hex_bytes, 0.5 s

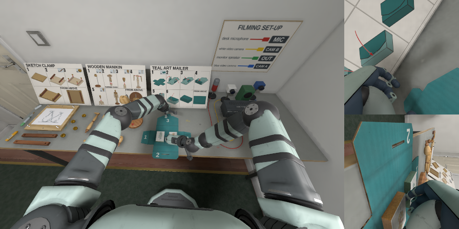R 2 656 337, 2 77 64, -100 -1 4, 48, tips 8 -2 104, 10 81 105, 5 36 62, -8 34 54. L -33 654 535, -1 100 -7, -19 -7 -98, 29, tips 13 -11 91, 13 -68 91, 5 -36 63, -8 -34 56. Base. Camera 665, 0 78 63, 100 0 0

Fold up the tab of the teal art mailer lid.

80080080080080080068F8008008008008008008008008008008008007F581D85D800800800A33800800800800800800800800800800800800800800800
